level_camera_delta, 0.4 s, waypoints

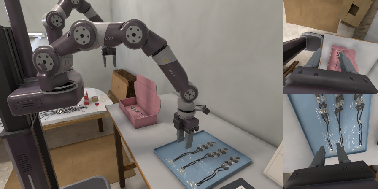R 162 419 561, 0 100 0, 44 0 -90, 38. L -238 190 1173, -1 100 0, 92 1 39, 58. Base. Camera 503, -1 34 94, 100 3 0

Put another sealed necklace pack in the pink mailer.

R494563502500501500500 L501500500 B500500500
